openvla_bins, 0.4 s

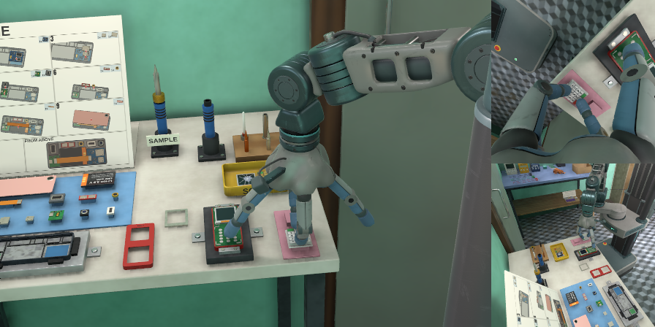R 87 105 1104, 4 85 52, -8 -52 85, 20, tips 0 -18 158, 111 0 148, 0 21 157, -112 0 148. Base. Camera 705, -4 -85 -52

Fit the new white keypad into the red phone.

126 120 123 128 128 128 8 128 128 128 121 128 132 128 128 128 132 128 131 128 128 128
